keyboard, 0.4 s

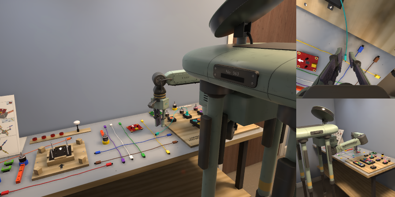R 46 479 1013, 0 100 0, 74 0 -67, 19. Base. Camera 539, -1 31 95, 100 5 0

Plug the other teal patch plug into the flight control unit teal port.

> a2 f3 s3 e1
